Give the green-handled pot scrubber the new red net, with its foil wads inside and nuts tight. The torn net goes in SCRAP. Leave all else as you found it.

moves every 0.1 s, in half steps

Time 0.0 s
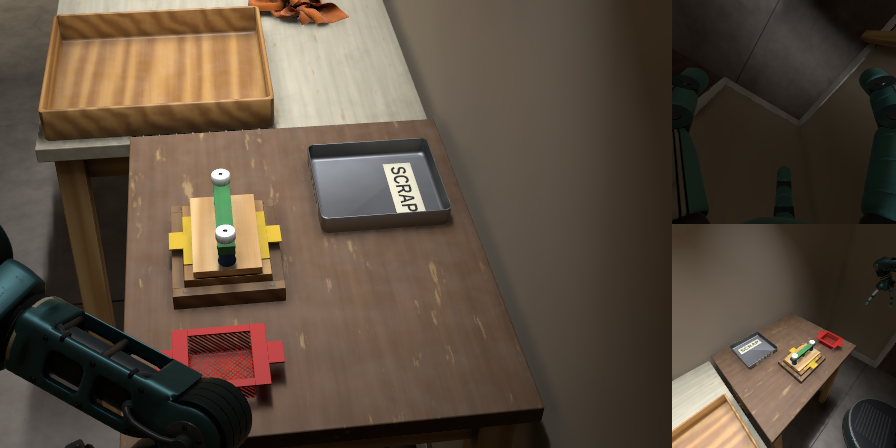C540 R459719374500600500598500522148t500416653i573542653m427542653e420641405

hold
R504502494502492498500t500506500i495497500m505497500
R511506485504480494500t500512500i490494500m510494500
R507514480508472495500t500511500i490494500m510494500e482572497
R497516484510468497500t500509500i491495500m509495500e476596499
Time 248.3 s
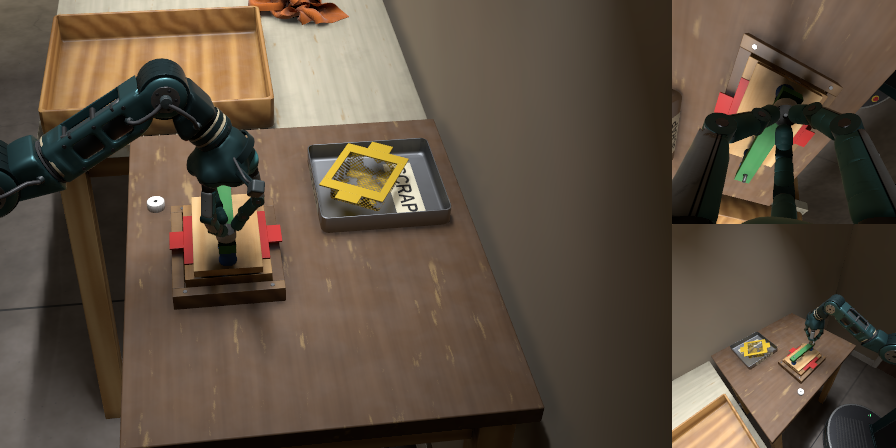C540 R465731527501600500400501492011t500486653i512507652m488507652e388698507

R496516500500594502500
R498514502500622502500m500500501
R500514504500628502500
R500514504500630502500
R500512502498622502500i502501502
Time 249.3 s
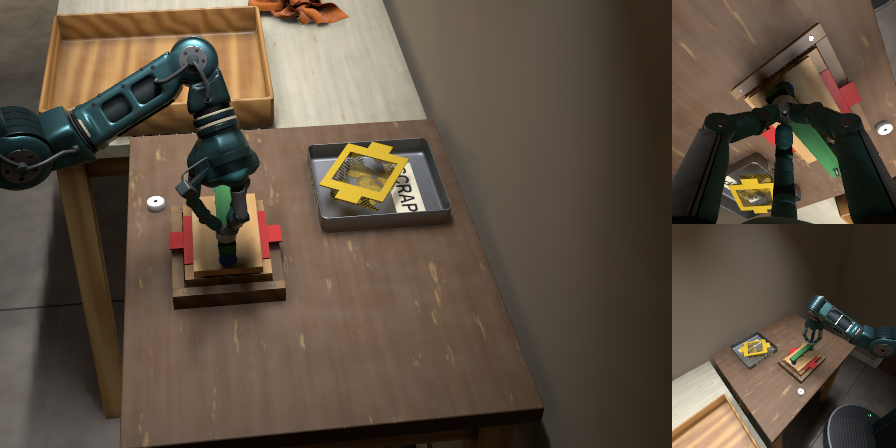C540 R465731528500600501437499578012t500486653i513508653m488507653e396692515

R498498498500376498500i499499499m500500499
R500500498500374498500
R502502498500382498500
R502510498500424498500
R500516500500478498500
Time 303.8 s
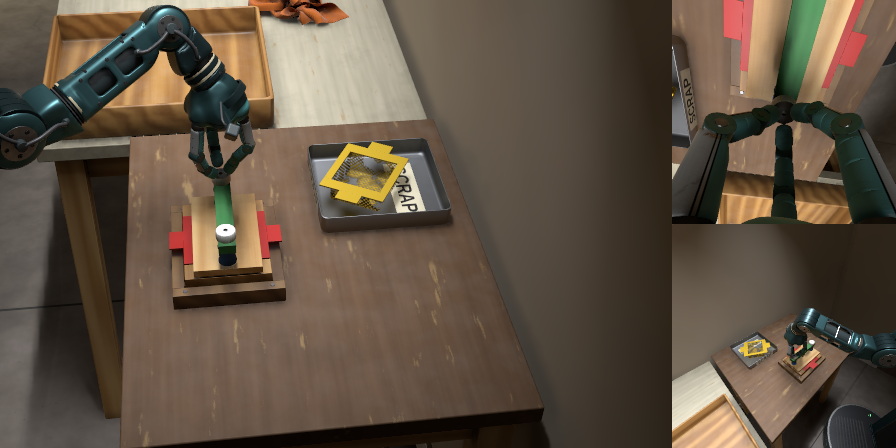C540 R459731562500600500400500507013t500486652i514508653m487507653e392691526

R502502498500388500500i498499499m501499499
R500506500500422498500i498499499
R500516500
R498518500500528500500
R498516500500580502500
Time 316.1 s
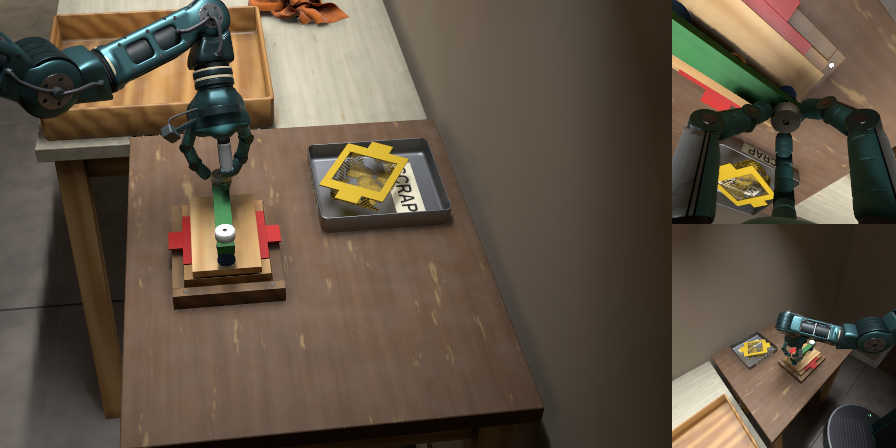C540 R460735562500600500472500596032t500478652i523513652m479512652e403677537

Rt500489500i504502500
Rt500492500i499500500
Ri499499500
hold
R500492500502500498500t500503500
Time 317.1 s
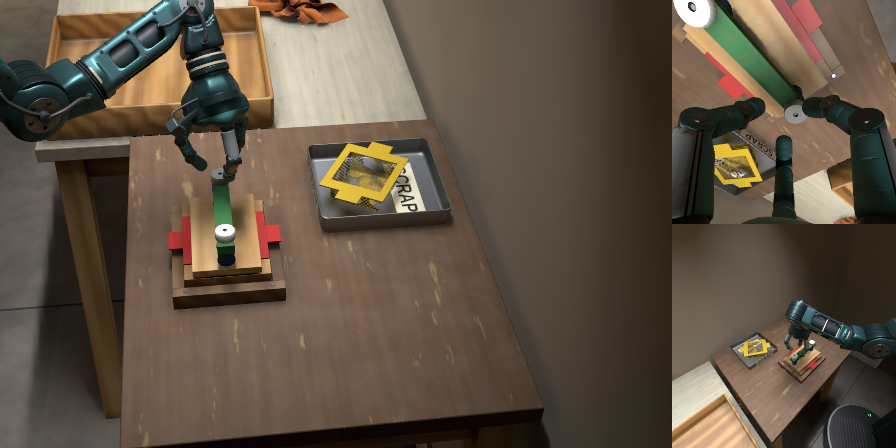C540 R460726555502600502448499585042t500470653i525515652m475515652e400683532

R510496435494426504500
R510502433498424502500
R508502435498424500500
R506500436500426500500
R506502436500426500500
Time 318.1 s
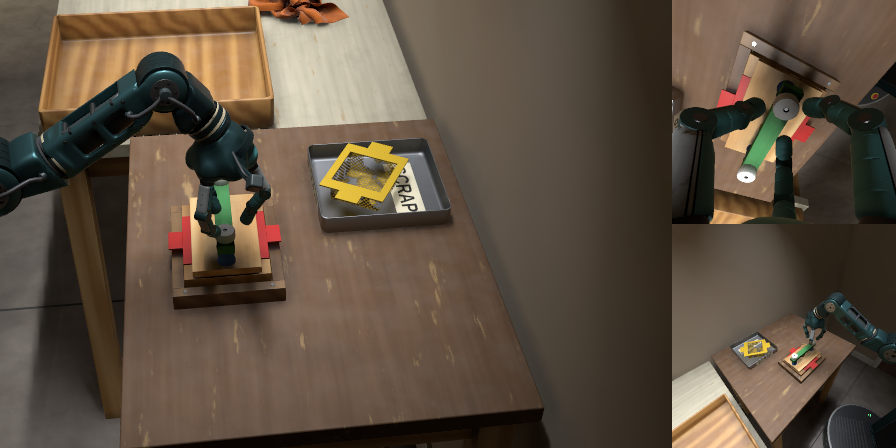C540 R464730527500600500400500491042t500471653i525515652m475515652e389697507

hold
R500500502
hold
R500504500
R498512500
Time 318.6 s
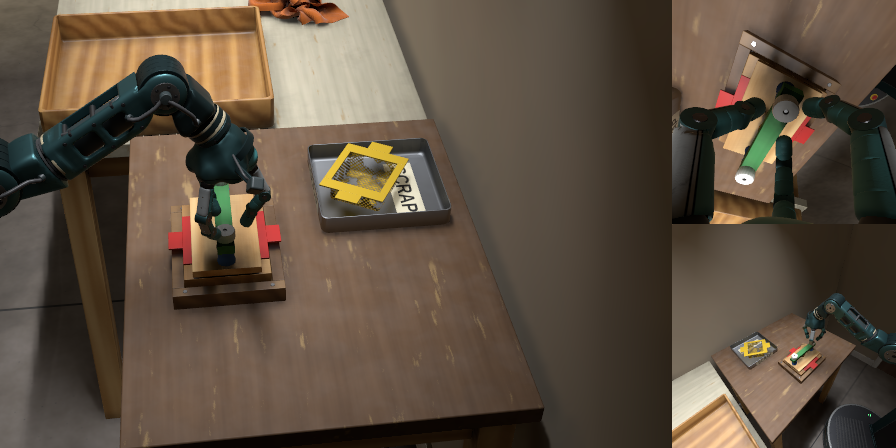C540 R464730528500600500400500491042t500471653i525515652m475515652e389698507

R498520500
R498524500500508500500
R500520500500512498500
R500512500
R500504500500504500500
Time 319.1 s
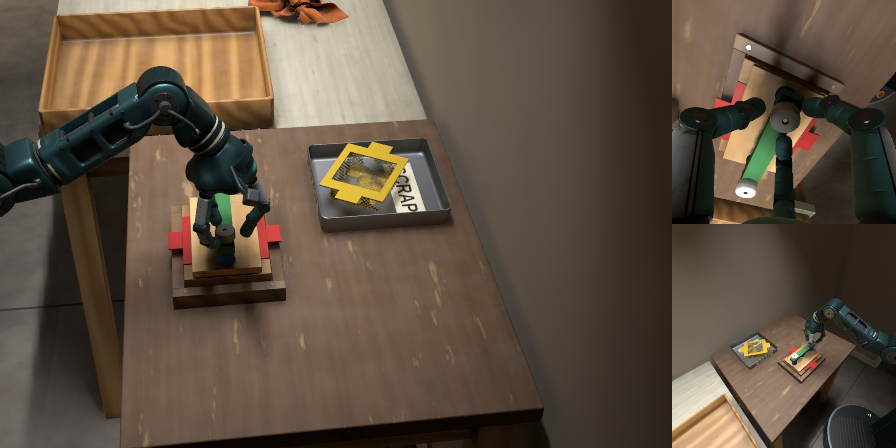C540 R464735528500600500400500496042t500471653i525515652m475515652e387698507

hold
hold
Rt500505500i496498500m503498500
hold
Rt500505500i496498500m504498500
Rt500505500i500500499m504498500
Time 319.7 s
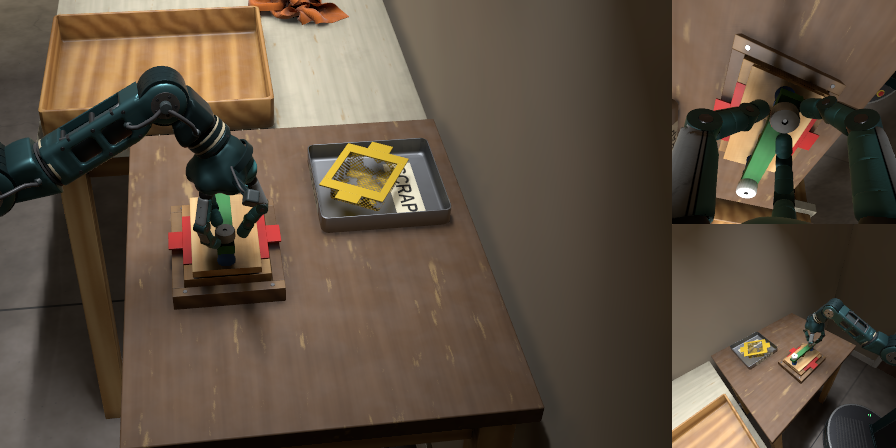C540 R464735528500600500400500497035t500475653i523513653m477513652e387698507

Rt500505500i500500499
Rt500505500m504498500
Rt500501500i501500501m504498501
Rm504498500
Rm504497500
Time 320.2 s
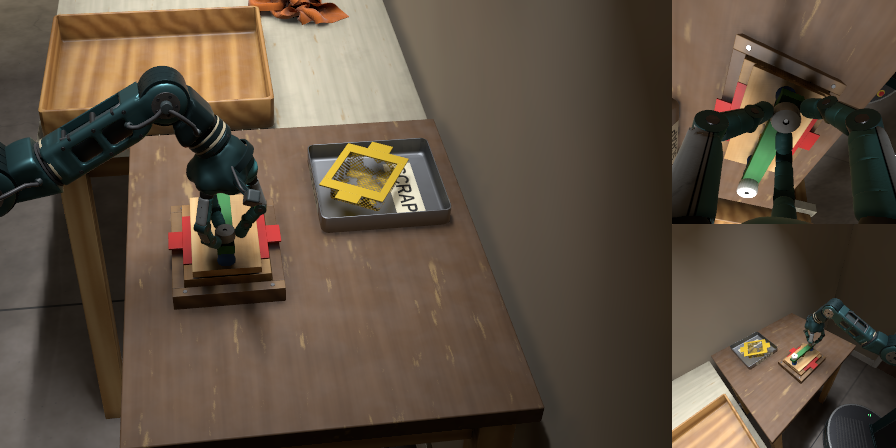C540 R464735528500600500400500497030t500479653i524514653m482510653e387698507

Rt500509496i491495496m508495495
Rt500517492i482489491m517490490
Rt500514494i486492493m513492492
R500498500500506500500t500514494m514492492
R500498500500520500500t500516493i484491492m517490490
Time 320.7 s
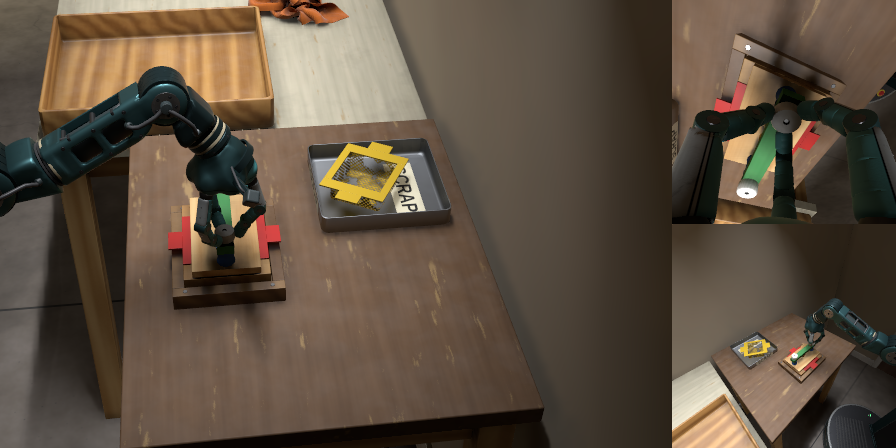C540 R464735528500600500400500498024t500481652i520512651m484509652e387698507

R500500500500534500500t500517492i483490491m519489489
R498500500500542500500
R498500500498542500500
R498500500498542500500t500518491i481489490m520488488
R498502500500542500500t500520490i479487488m522487485
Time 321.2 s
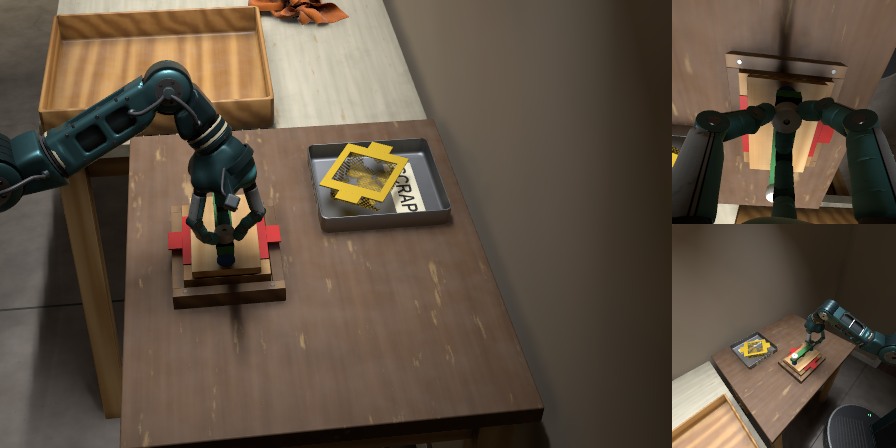C540 R464735528500600500405500531023t500482652i520512651m484509652e389697510

R498502500500542500500t500518491i482489490m520488488
R496500500500540502500t500520490i479487488m522487486
R496500500500540502500t500522488i476486486m524485483
R496502500500540502500t500523487i475485485m526484482
R496500500500542500500m525484482
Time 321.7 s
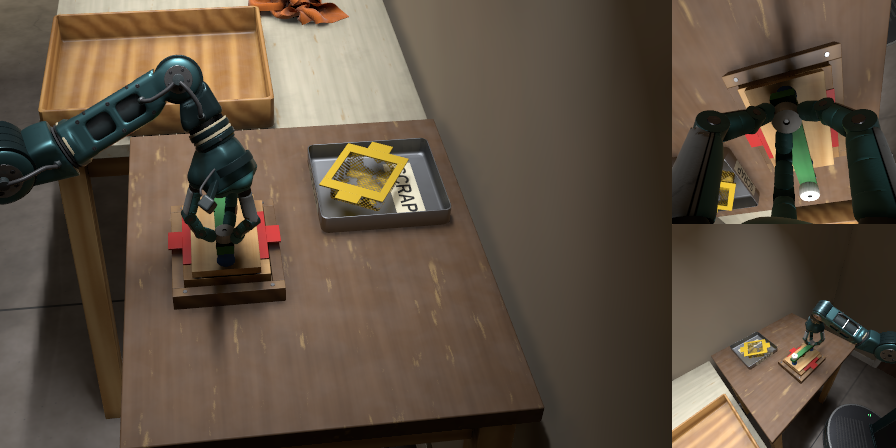C540 R464735527500600500422500563023t500482652i520512651m484509651e392695513

R496500502500542500500m525484482
R496500502500542502500i475485485
R494502500498538502500i474484484m524485483
R492502500498528502500t500522488i472483483m521487486
R492502498500520504500i472483483m519488487
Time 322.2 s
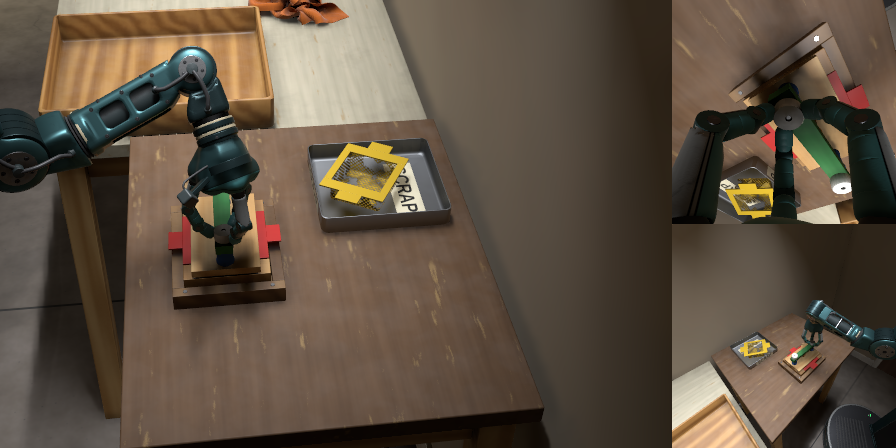C540 R465735528502600500446501584022t500482652i523513652m489506650e396692516

R490502499500518504500i472482483m518489488
R490502499500516504500i472482483m517490488
R488502499500516504500i472481483m516490489
R498498500500500500500i472481482
Rt501523488i471480482m515491490
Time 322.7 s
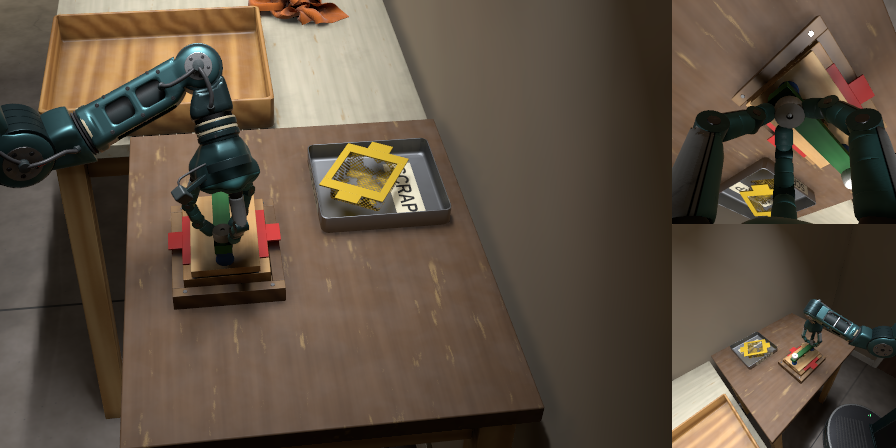C540 R465735528502600499453502588021t500482652i524514652m490505649e397691516

Rt501523488i472480482
Rt501522488i471479481m516491489
Rt501522487i472479481
Rt501521488i474480483m515492490
Rt501515492i480483488m508496495
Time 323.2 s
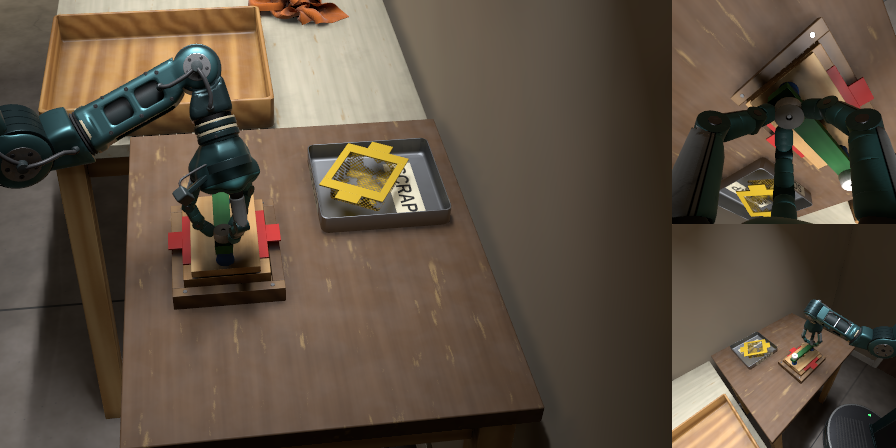C540 R465735528502600499452501588021t500483652i523514652m490506649e397691516

Rt501517492i477481486m509496495
Rt501517491i476480485m510496494
R496498498500506500500t501517491i476480485m510496495
R492500496502520504500t501518491i476480485m510496495
R490500497502530504500t501519490i475479483m511496494
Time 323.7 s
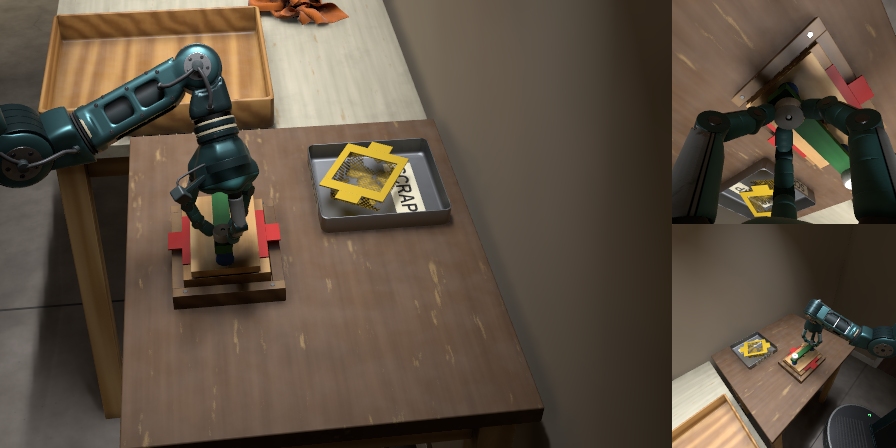C540 R465735528501600500457501590021t500483652i523513652m489506650e398691516

R490502499500534504500t502521488i472478480m514494492
R492504498500534502500t502523487i469476477m517493490
R492504500500536502500t502523486i468475475m518492489
R492504500500528502500t502523486i468476476m518493489
R492504500500516504500t502523487i470476478m517493490
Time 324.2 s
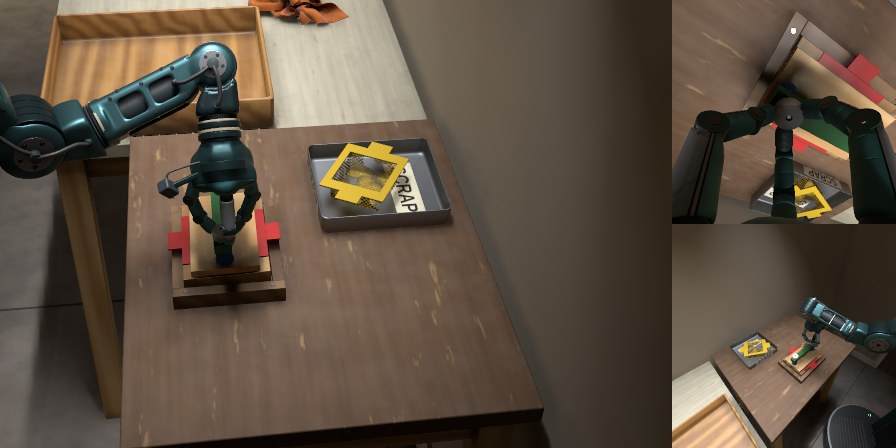C540 R465735527501600500484500599021t500483651i523513652m489506650e402688518

R492504502t502523487i471477479m517493490
Rt502523487i471476479m517494491
Rt502523487i470476478m516494491
Rt502523487i470476478m516494491
R490502503t501512494i483487491m508497496
R490502503500500502500t500501500i499500500m501500500
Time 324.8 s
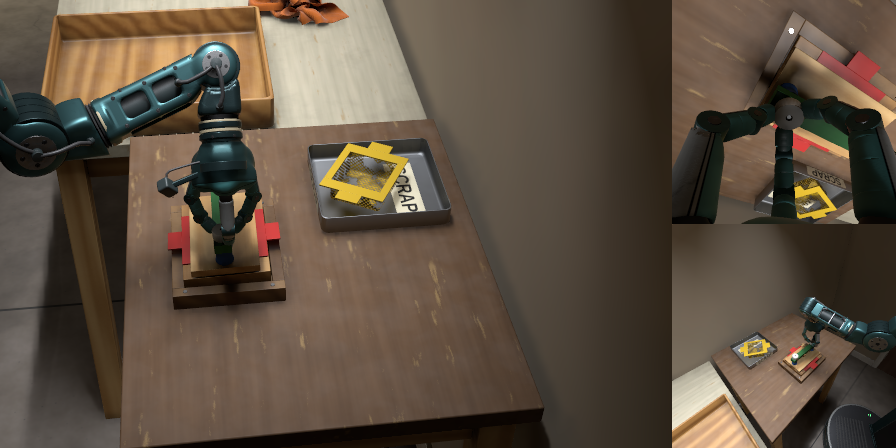C540 R465734527501600500486500599021t500483651i523513652m489506650e402688518

Rt500499500i501500500m499500500
R492502502500498502500t500499500i501501500m499501500
R492502502500484502500t500499500i501501500m498501500
R494502502500456502500t500499499i502501500
R494502500500430502500t500498499i502501500m498501499
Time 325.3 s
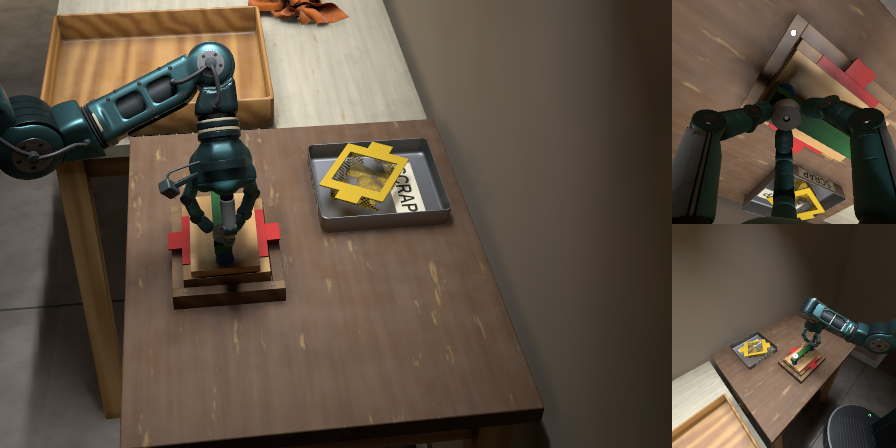C540 R464735528500600500472500596029t500478652i525515652m485509651e400689517

R496502500500410500500i501500500m498501499
R496500500502400500500t500500499i499499500
R498498498502396500500i497498500m501500499
R500500498500396498500t500501499i496498500
R500500500500396498500
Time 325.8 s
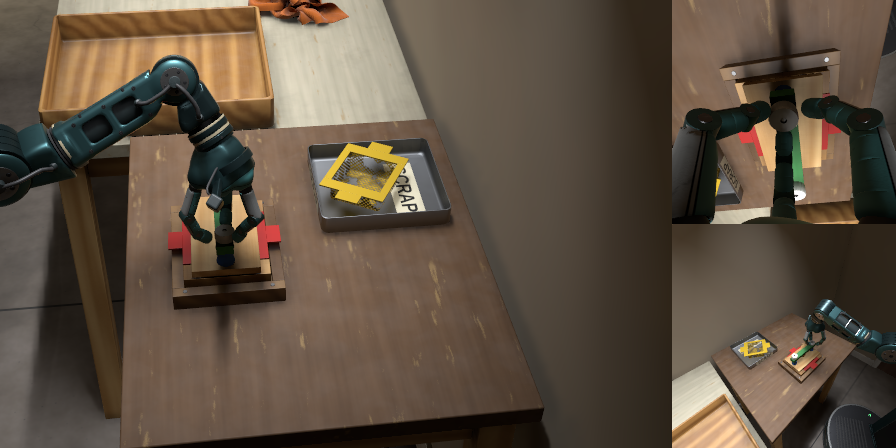C540 R464735528499600500409499542031t500477651i524514652m483510650e390696511

R500500500502410498500t500501499m502499499
R500500498502430498500t500501500
R500500498500460498500
R500500498500492500500m502499500
R500500500500508500500m503498500
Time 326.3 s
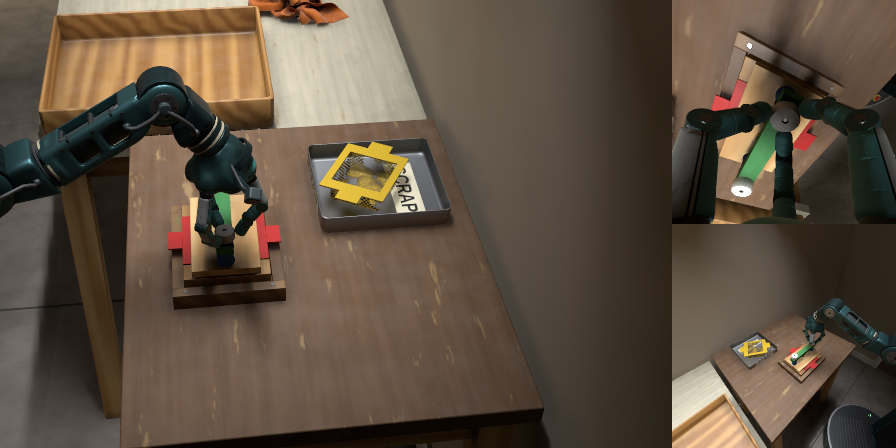C540 R464735528500600500400500493029t500477651i522513652m483510650e387698507

R500500500500508500500m503498499
hold
hold
Rt500502501i497498500m496502502
hold
Rt500497501i497498500
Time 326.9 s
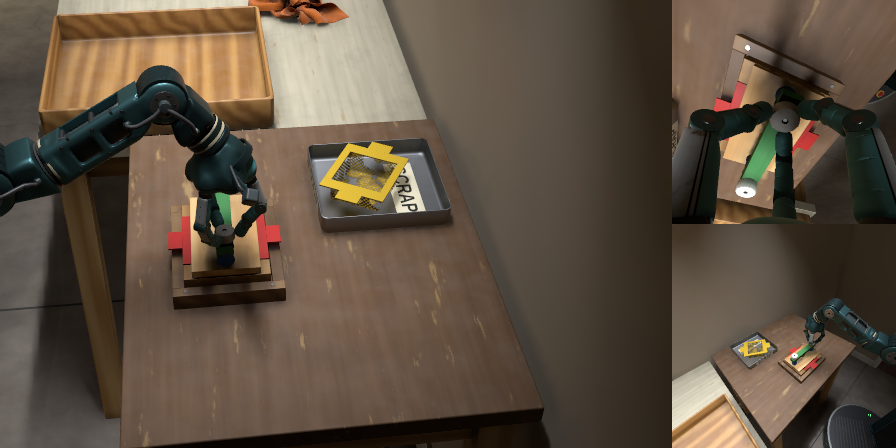C540 R464735527500600500400500497028t500478652i520512652m481511652e387698507

Rt500499500i499500500m499500501
Rt500507497i491495496m509495496
Rt500516493i482489490m519489490
Rt500517492i479488487m521488488
Rm519489489
R500498500500508500500
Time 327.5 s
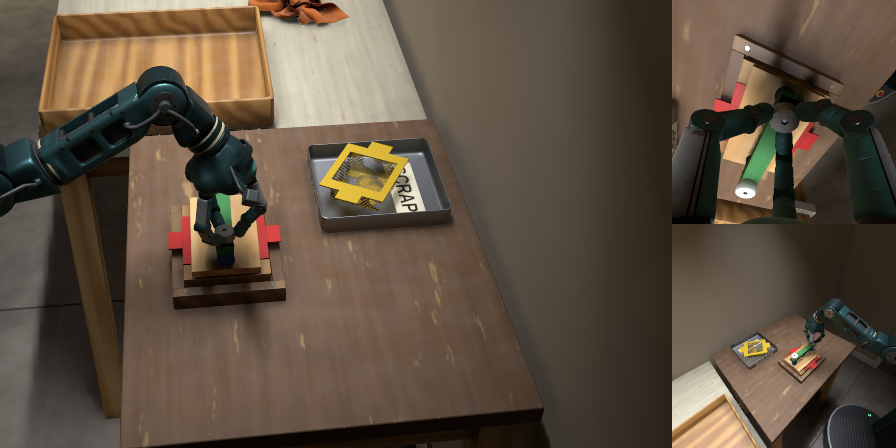C540 R464735527500600500400500497023t500480651i518510651m484509651e387698507

R500500500500522500500i480488489
R500500500500534500500
R500500500500538500500t500518491i477487486m521488487
R500500500500538500500t500520490i475485484m524486485
R500500502500536500500t500522488i472484481m526485482
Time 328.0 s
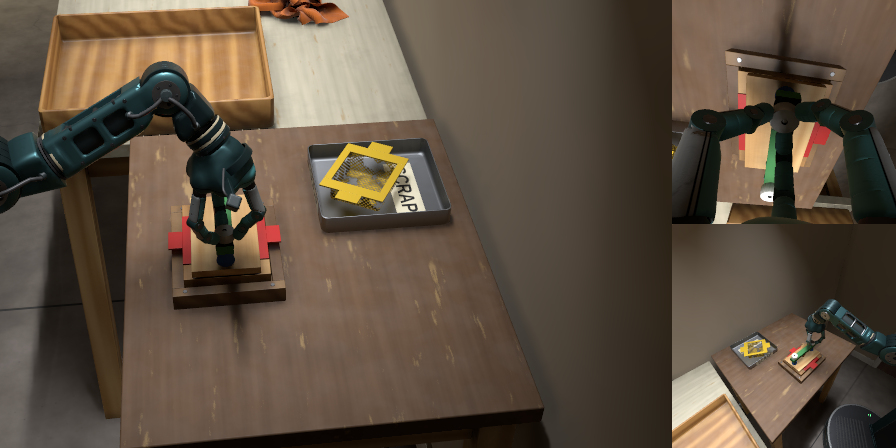C540 R464735527500600500404500526023t500480651i518510651m484509651e388698509

R500502502500538500500
R500502502500538502500
R500500500500538502500
R498500500500536500500
R498500502498536500500
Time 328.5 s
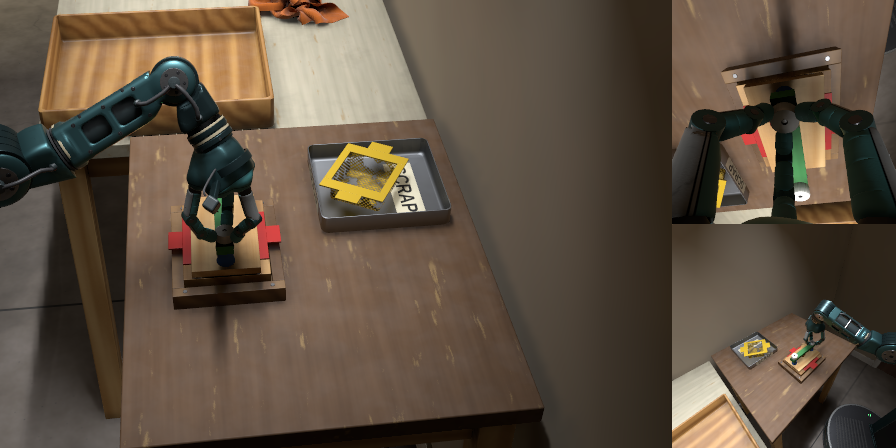C540 R464735527500600501417500556023t500480651i518510651m484509651e390696512

R498500502498538500500
R500500502500538500500
R500500502500538500500
R498500502500532502500
R498500502500522502500
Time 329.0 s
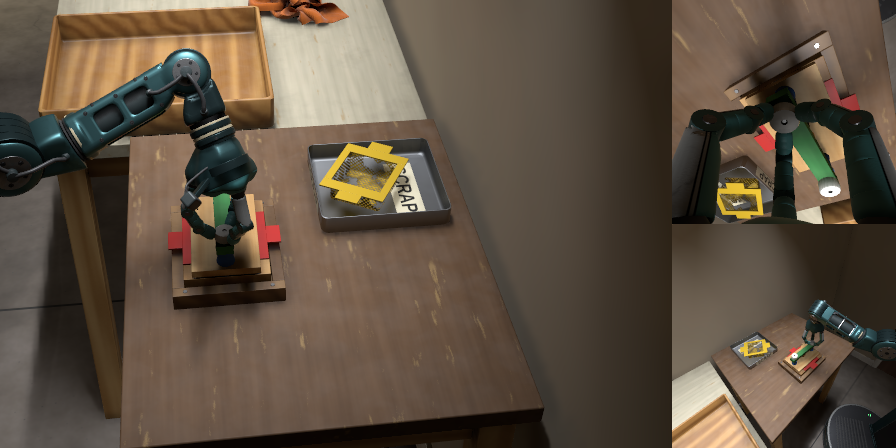C540 R464735527500600500438500579023t500480651i518510651m484509651e394693514

R498500502500516500500
R498500502500514500500
R498500502500512500500
R498500502500512502500
R498500502500518502500
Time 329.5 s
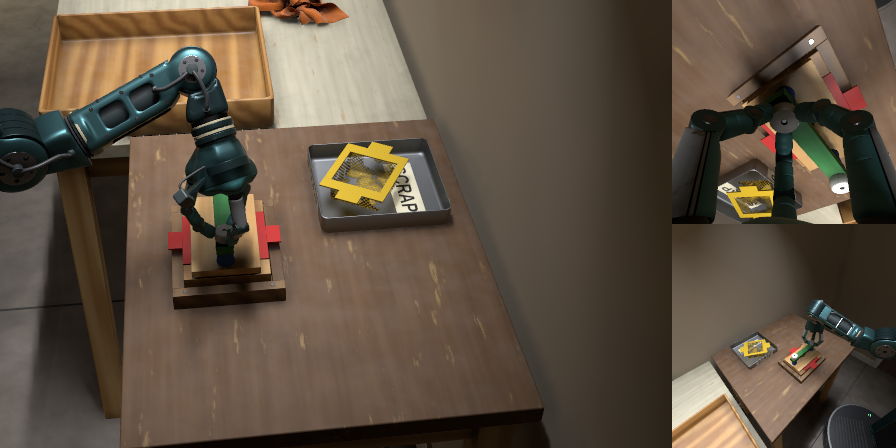C540 R464735527500600500448500585023t500480651i518510651m484509651e396692515

R498500502500528500500
R498500502500534500500
R498500502500538500500
R498500502500538502500
R498500502500538502500
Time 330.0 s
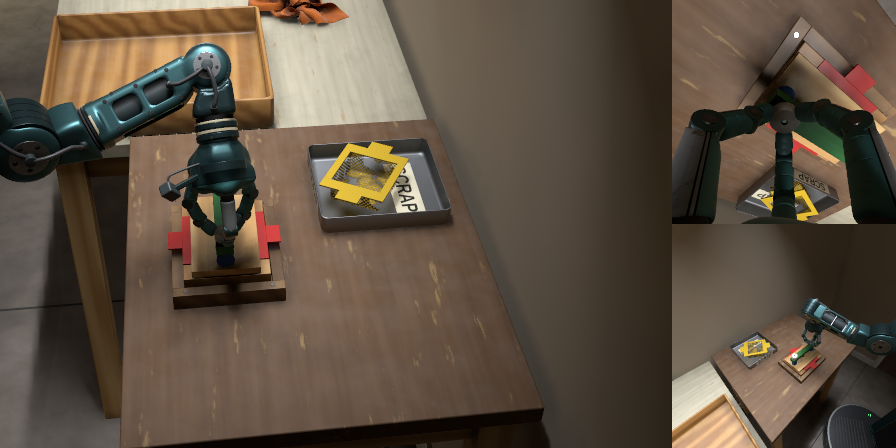C540 R464735527500600500476500597023t500480651i518510651m484509651e400689517

R498500502500530502500
R498500502500516500500
hold
hold
hold
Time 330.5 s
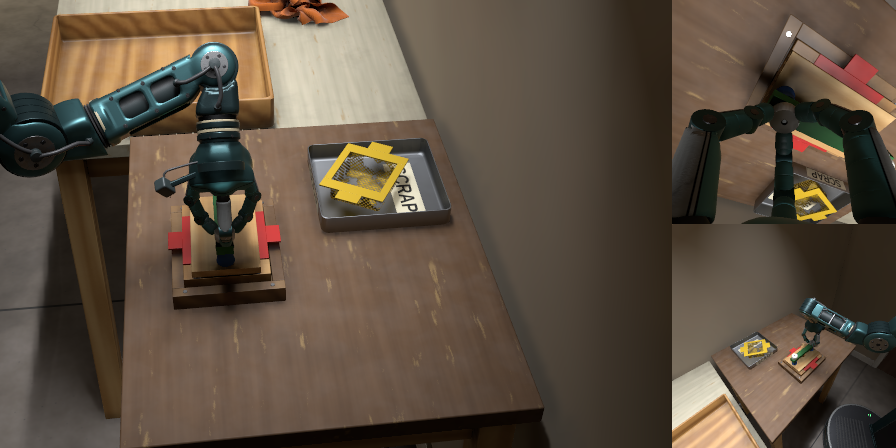C540 R464735527500600499486501599023t500480651i518510651m484509651e402688518

Rt500517491i479487487m521489487
R498498502502498502500t500506498i492495497m507496497
Rt500499500i501500500m499500500
R498498502500494500500t500499500
R498500502500470500500t500499500i501501500m499501500
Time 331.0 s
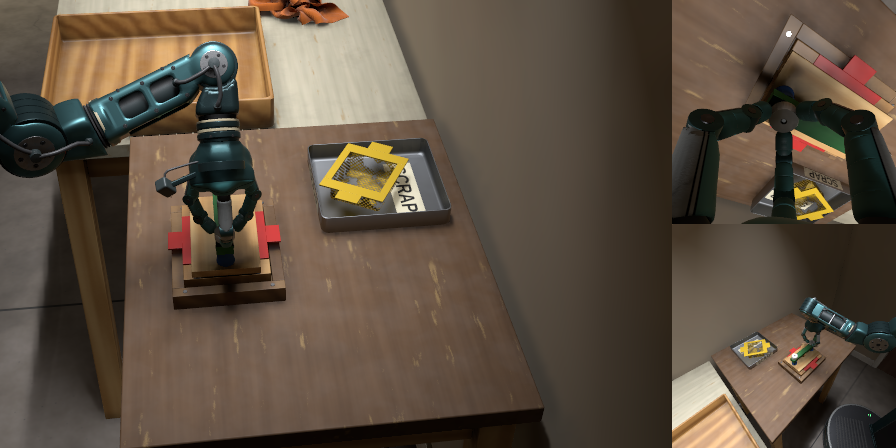C540 R464735527500600500482500598027t500477652i519511652m482510651e402688518

R498500502500442500500t500499500i502501500m499501500
R498500500502418500500t500499499
R500500500502404500500m499501500
R500500500500398500500
R500500498500398498500
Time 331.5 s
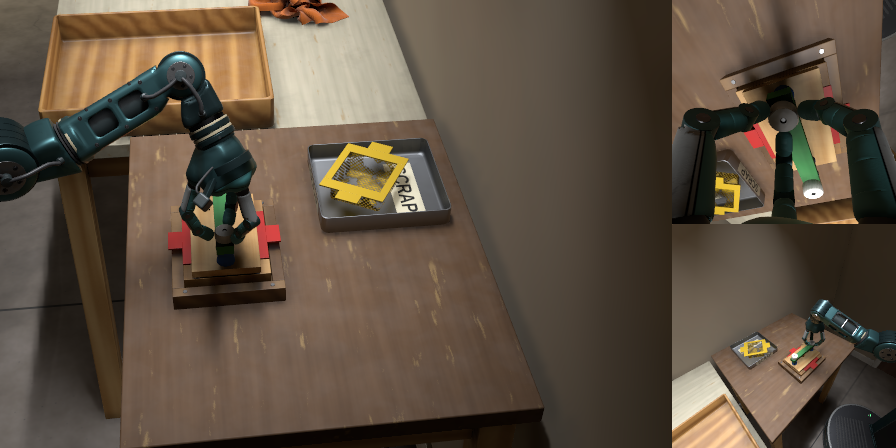C540 R464735528499600500424499565031t500476651i521512652m481511651e393694513

R500500498500398498500
R500500498500402498500m499501500
R500500500500420498500t500498501i501501500m497501500
R500500500502444500500i502501501m497502501
R500500500500476500500t500498501
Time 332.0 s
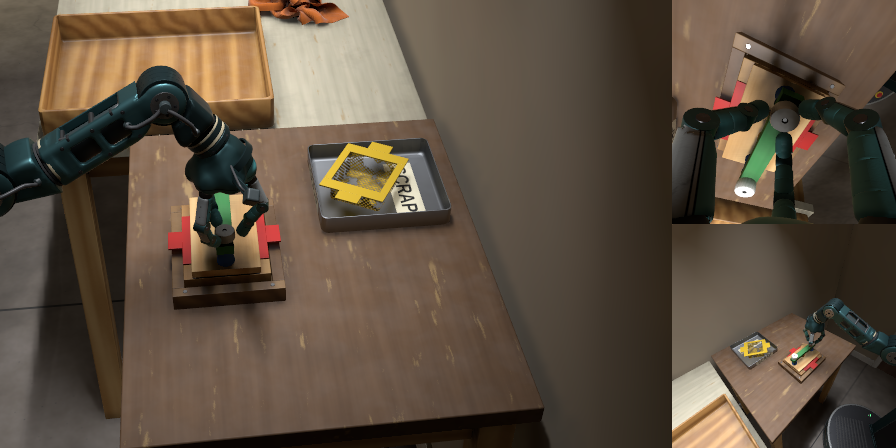C540 R464735528500600500400500492035t500474652i522513652m478513652e387698507

R502500498500502500500
R500500500500510500500t500499501
Rm499501500
hold
Rt500499500
Rt500503500i497498500m502499500
Rt500505500i495497500m504498500
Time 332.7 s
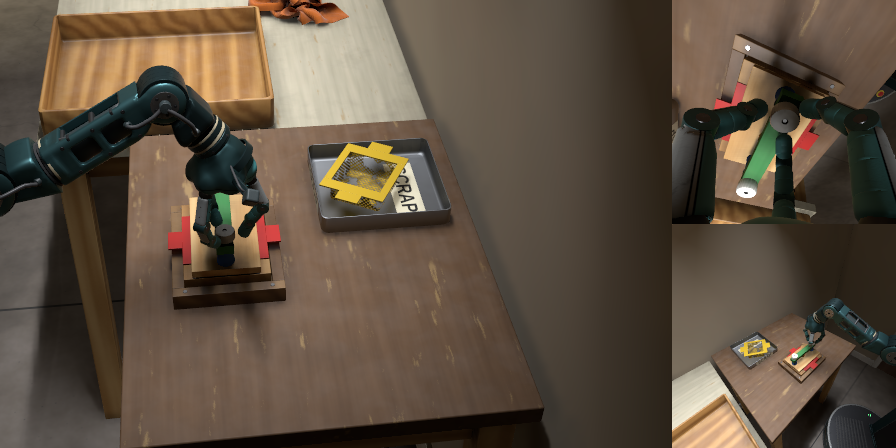C540 R464735527500600500400500497036t500473653i522513653m477513652e387698507

Rt500505500
Rt500505500i495497500m504498500
Rt500505500i500500499m504498500
Rt500501500i500500499m504498500
Rt500502499i497498499m501500500
Rt500511495i484491493m512493494
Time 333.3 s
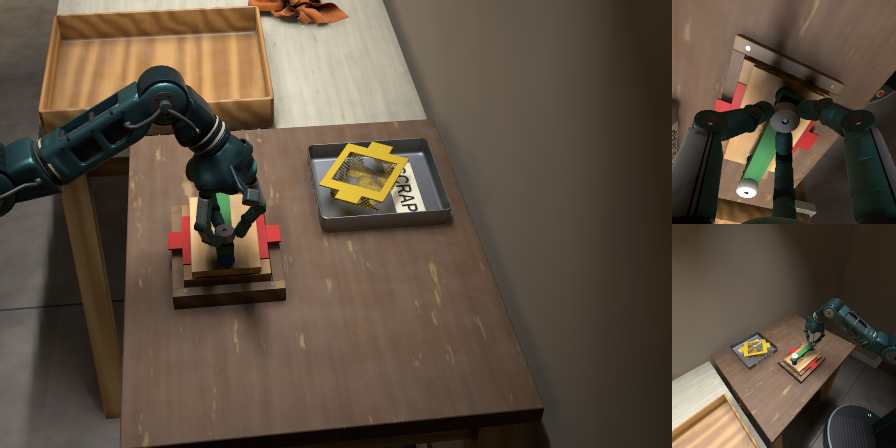C540 R464735527500600500400500497027t500479653i520511653m482511653e387698507

Rt500519491i475486487m521488488
Rt500519490i475486485m522488486
R500500502500502500500t500520490i475485485m523487486
R500500502500516500500t500522488i472484482m525486483
R498500500500530500500t500524487i469482479m528484481
R498500500500536500500t500525486i468481478m529484480
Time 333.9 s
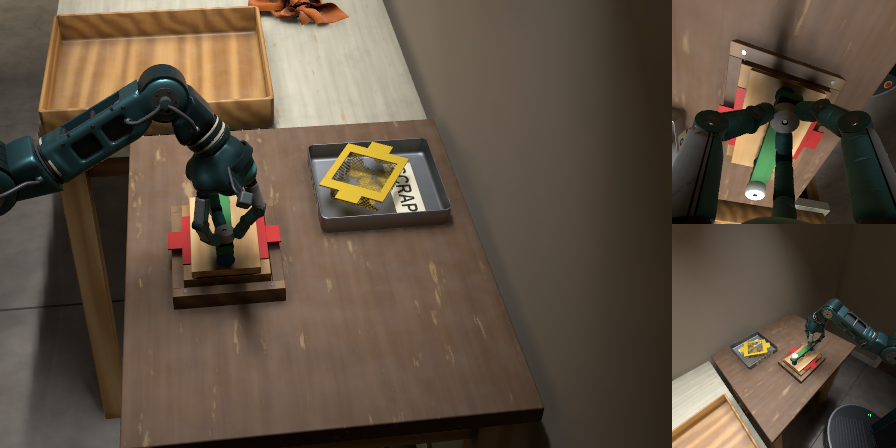C540 R464735527500600500400500506023t500481652i518510652m483510652e387698508

R500500502500536500500
R500500502500528500500i469482478
R498500502500520500500
R500500502500516500500
R500502502500514500500
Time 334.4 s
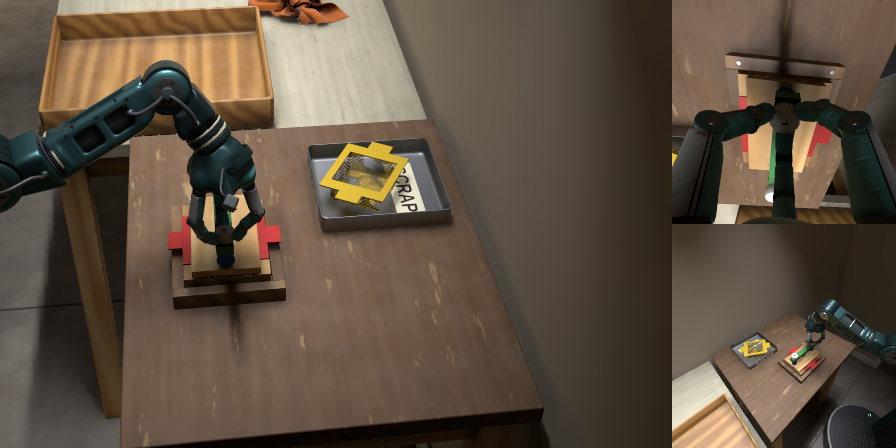C540 R464735527500600500404500529023t500481652i518510652m483510652e388697509

R498502502500514500500
R498500502500516500500
R498502502500524502500
R498502502500530502500
R498502502500528500500
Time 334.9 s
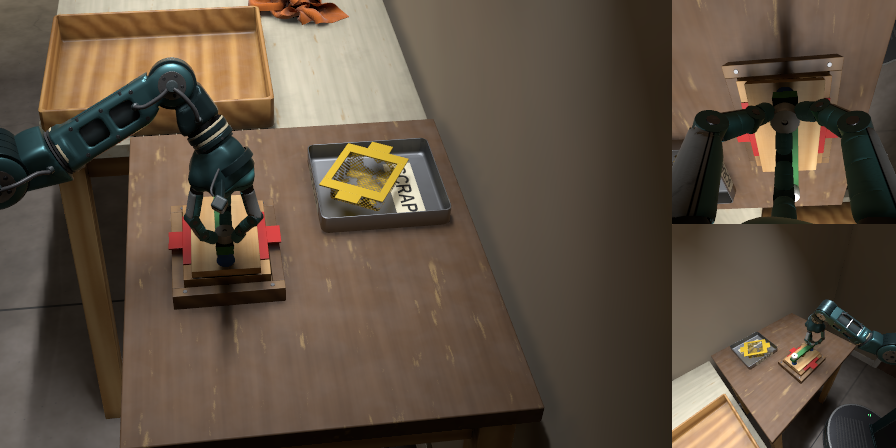C540 R464735527500600500410500544023t500481652i518510652m483510652e390696511

R498502502500520500500
R498500502500516500500
R498502504500514500500
R498502504500514500500
R498500502500514500500
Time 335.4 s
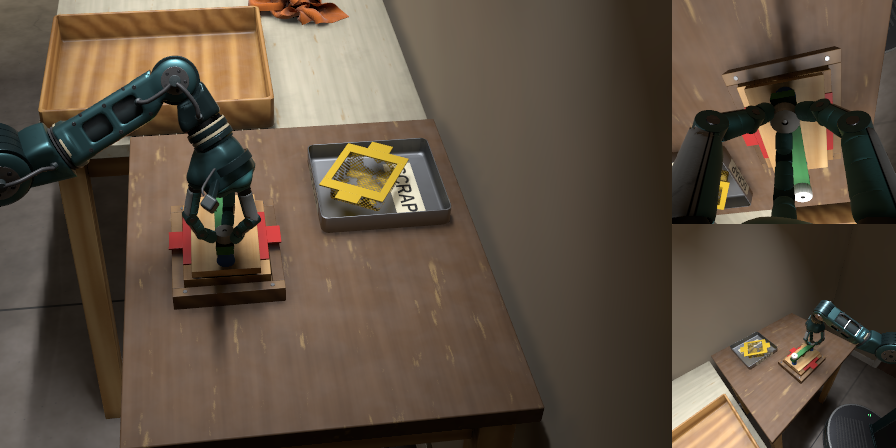C540 R464735527500600500418500557023t500481652i518510652m483510652e391696512

R498502502500514502500
R498502504500514502500
R498502504500514500500
R498502504502514500500
R498502504502514500500
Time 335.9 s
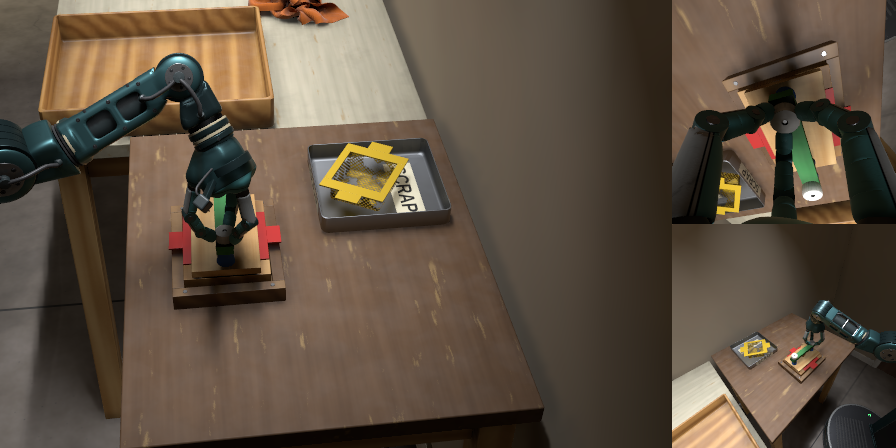C540 R464735527500600500424500564023t500481652i518510652m483510652e392695513

R498502504500516500500
R500500502500498500500
hold
hold
hold
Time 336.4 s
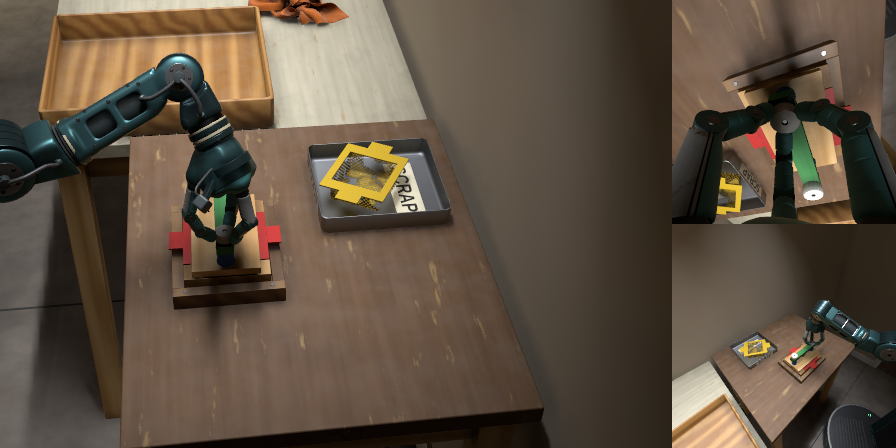C540 R464735527500600500424500565023t500481652i518510652m483510652e392695513

hold
hold
hold
hold
Ri469481478m529484479
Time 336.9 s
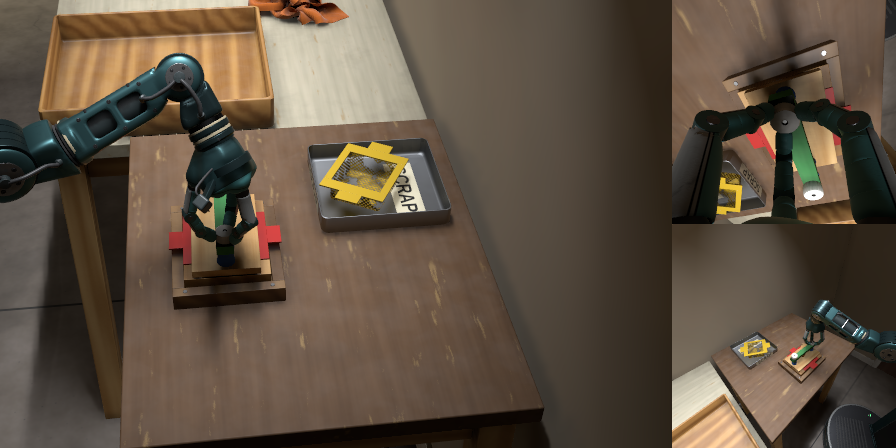C540 R464735527500600500424500565023t500481652i518510652m483510652e392695513

Rt500521488i473484482m526486483
Rt500509496i488493494m512494494
Rt500499500i500500501m500500501
Rt500499500i501500500m499501500
Rt500499500i501501500m499501500
Rt500499499i501501499m498501499
Rt500496499i503502499m496502499
Rt500489500i509505499m491505500
Rt500484501i513507500m487508501
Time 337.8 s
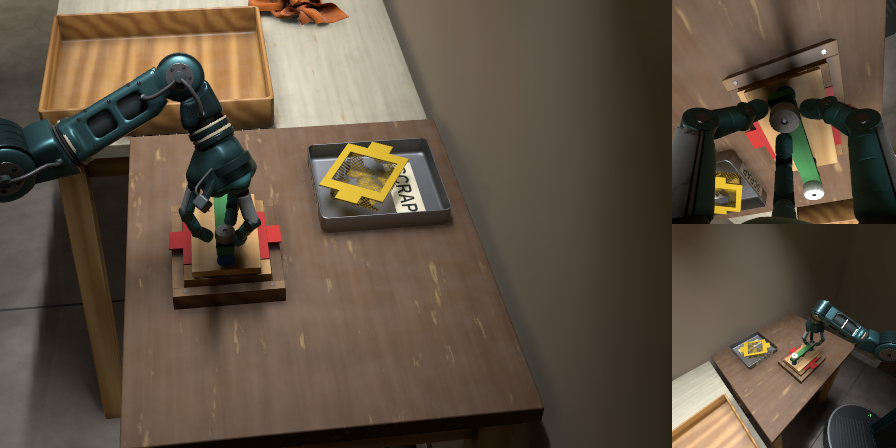C540 R464735527500600500424500565041t500471652i525515652m476514652e392695513

hold
Rt500494500i506503500
hold
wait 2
R500498500
R500484500
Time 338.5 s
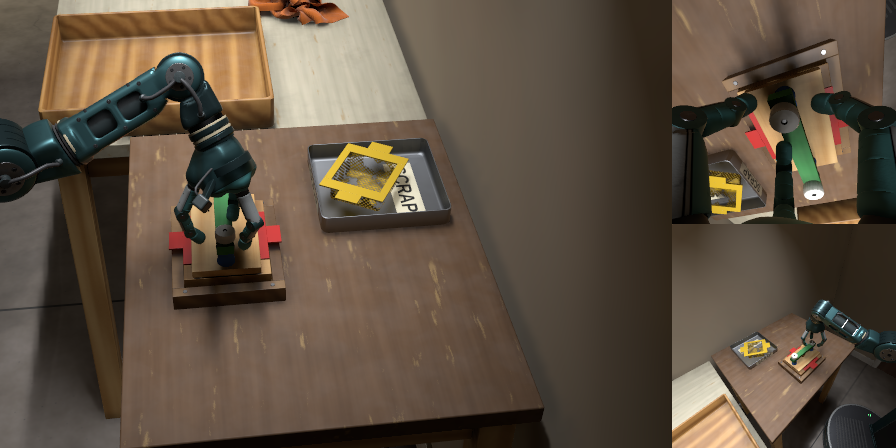C540 R464735527500600500424500565060t500462652i533519652m467519652e392695513

R500466500
R492444498
R478428497
R454422495
R429428492
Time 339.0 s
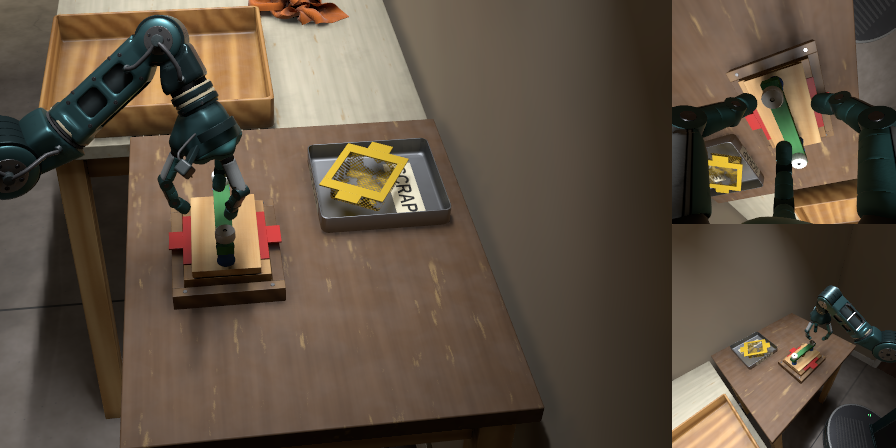C540 R458718527501600501424500565060t500462652i533519652m467519652e393694514

R419440489500500496500
R423448488502500492500
R437462490503500488500
R456474495505500486500
R476486497503500490500
